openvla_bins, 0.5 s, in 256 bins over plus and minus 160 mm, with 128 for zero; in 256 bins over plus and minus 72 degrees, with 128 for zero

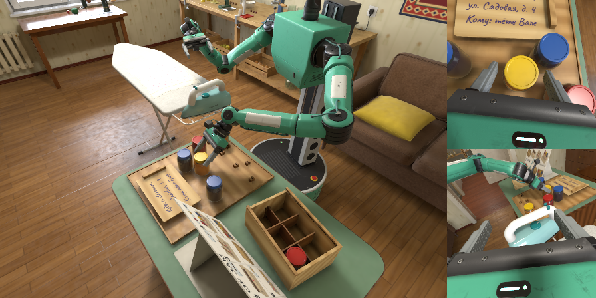R -117 -478 1247, 32 81 -49, -95 28 -16, 110. L -89 31 1031, -59 76 26, -47 -59 65, 80. Base. Camera 803, -1 -74 -67

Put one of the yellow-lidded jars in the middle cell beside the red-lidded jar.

128 128 128 128 128 128 255 128 128 128 128 128 128 102 128 128 128
